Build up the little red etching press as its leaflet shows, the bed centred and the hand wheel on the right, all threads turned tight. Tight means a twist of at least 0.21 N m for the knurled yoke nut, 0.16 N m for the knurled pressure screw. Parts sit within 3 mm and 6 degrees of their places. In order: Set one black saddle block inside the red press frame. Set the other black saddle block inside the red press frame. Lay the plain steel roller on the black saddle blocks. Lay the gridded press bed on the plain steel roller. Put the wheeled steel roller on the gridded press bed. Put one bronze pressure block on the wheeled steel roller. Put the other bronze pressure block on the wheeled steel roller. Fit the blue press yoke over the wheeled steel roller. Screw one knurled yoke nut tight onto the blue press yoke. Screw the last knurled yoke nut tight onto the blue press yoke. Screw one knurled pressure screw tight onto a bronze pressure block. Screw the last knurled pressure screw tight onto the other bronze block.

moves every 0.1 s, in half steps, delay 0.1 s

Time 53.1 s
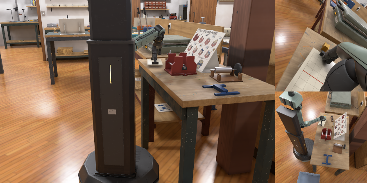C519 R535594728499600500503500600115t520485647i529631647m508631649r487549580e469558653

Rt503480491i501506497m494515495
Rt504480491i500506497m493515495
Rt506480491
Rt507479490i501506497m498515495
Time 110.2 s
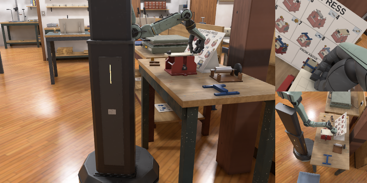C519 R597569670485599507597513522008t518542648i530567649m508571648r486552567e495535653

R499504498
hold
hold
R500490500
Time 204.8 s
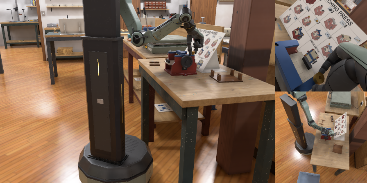C519 R591566651501600500575499567017t520531649i520581650m508552590r487549579e505547667

hold
hold
Rt500503500i501496500
Rt500504500i501494500
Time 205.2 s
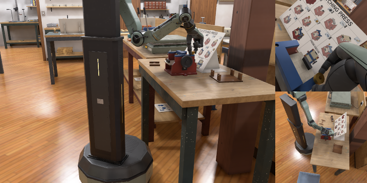C519 R591566651501600500575499567017t520531649i520581650m508552590r487549579e506546667

Rt500504500i501494500
Rt500504500i500499499
Rt500504499i501493498m500500499
Rt501515496i502483495m500500497r500500497
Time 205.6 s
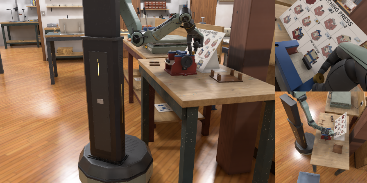C519 R591566651501600500575499567012t520535649i521578650m508552590r487549579e506546667

Rt502524492i504473491m500499496
Rt502526491i505472490m500500496r500500496
Rt503526491i505472490m500500496r500500497
Rm500500496r500500497
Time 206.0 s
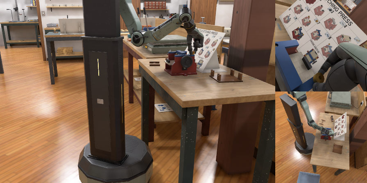C519 R592566651501600500575499566009t520536648i521576650m508552585r487549575e506546667

Rm500500496r500500497
Rm500500496r500501497
hold
R498500501500508500500m500500496r500501497
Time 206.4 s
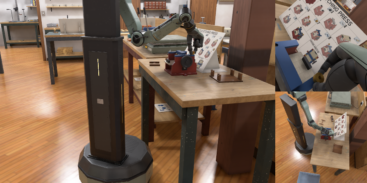C519 R592566651501600500575499566009t520536648i521576650m508552580r487550571e506546667

R498500501500522500500
R497500503500530500500m500501497r500501497
R498500501500534500500t503523492i503475491
R498500501500534500500t505525492i504474490m500501499r500501498
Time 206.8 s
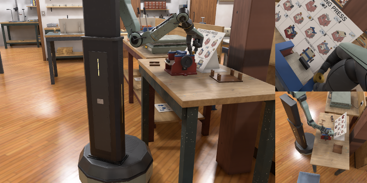C519 R591566651501600501587499550009t517536648i521575650m508553576r487551568e502549670

R498498501500534500500t507526491i505473490
R500498500500536500500
R500500500500536500500
R498500501498534501500
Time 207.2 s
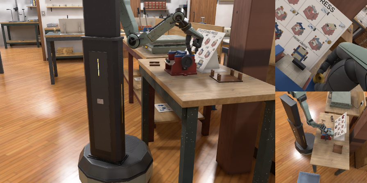C519 R592566651501600501597499525008t515536648i524574650m509554576r487551567e497551674

R498498501498534501500t510524492i501477491
R500498500499526498500t512526491i501474489
R499500498499512498500t513526491i501475490
Rt514526491
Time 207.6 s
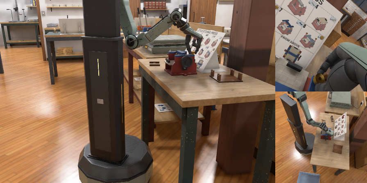C519 R592566652501600500600499508008t514536648i521574650m509554576r487551567e495553677

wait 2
R499498498t508514497i502487496
Rt499500500i500499500
Rt500499500i500501500
R499498498
Rt501499500i499500500
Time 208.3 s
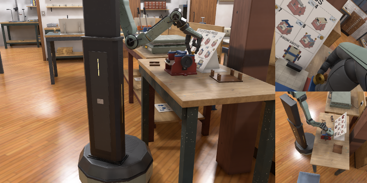C519 R591566651501600500600499507012t513535648i522577650m509554576r487551567e495553677

hold
Rt500495500i499503499
Rt500496500i500503499
R498500501t500498500i500503499
Rt503500500i500502500m500499505r500498504
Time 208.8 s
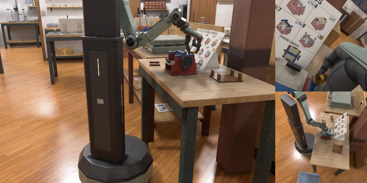C519 R591566651501600500600499507017t513531648i521580650m509554576r487551567e495553677

R497498503t504500500m500498508r500497507
R497498503t505500501m500498509r500497508
R497498503m500500504r500499507
Rm499500503r500500505
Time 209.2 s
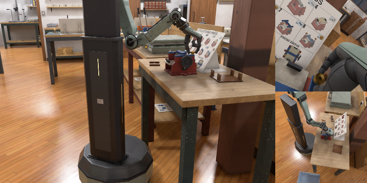C519 R591566652501600500600499507017t518530648i521581650m509551584r487548575e494553677

R499500498m499500503
Rr500500502
R500494500t501498500i499503500m500500503
R500474500t501494500i499506500m500501502
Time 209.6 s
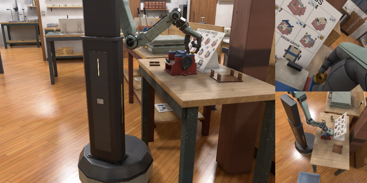C519 R591566652501600500600499507017t519531649i521581650m508551587r487548579e494553677

R502452509t501492500i499508500m500501502
R506434532t500494500
R512428559
R517436586500498503500
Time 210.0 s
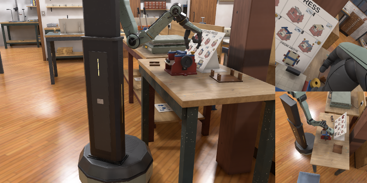C519 R592554656501600500600499507029t519523649i520590650m508552590r487548579e501550677

R521452606501496502500
R522466614500496500500
R523472615500496500500
R522474616
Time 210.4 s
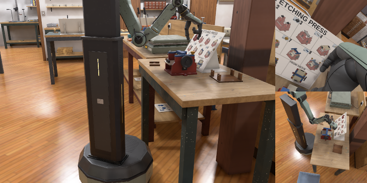C519 R596544679501600499600499509030t519523649i520590650m508552590r487548579e509548685

R520476615501496502500
R522476616
R522478616502496499500
R522476616502494499500
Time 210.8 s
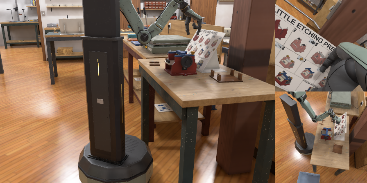C519 R601539705500600499599500511030t519523649i520590650m508552590r487548579e515545696

R522476616
R522476616502496499500
R522476614502494499500
R522476614
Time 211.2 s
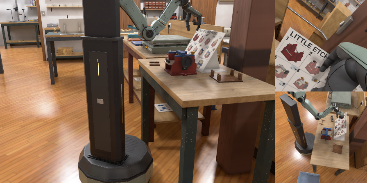C519 R606534731500600500599500515030t519523649i520590650m508552590r487548579e522539708

R522478614500496500500
R522476616502496499500
R522480616502496499500
R522490614502496499500
